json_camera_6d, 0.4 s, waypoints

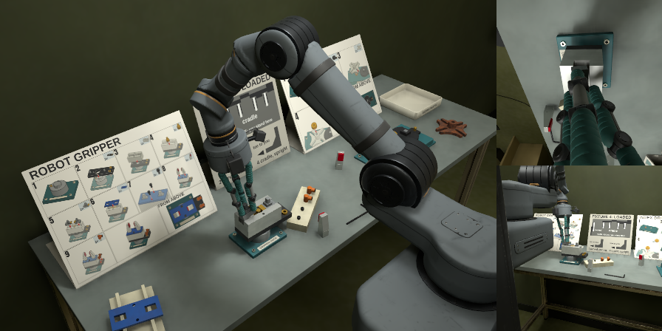R -6 100 1132, 24 80 54, -95 7 31, 19. Base. Camera 884, -1 -80 -59
{"arm": {"position": [-0.006, 0.100, 1.132], "rotation": [-0.207, 0.591, -0.780, -0.949, 0.074, 0.308], "gripper": 0.019}, "base": [0.000, 0.000, 0.000]}

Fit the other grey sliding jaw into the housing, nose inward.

{"arm": {"position": [-0.008, 0.101, 1.135], "rotation": [-0.208, 0.615, -0.761, -0.955, 0.041, 0.295], "gripper": 0.000}, "base": [0.000, 0.000, 0.000]}
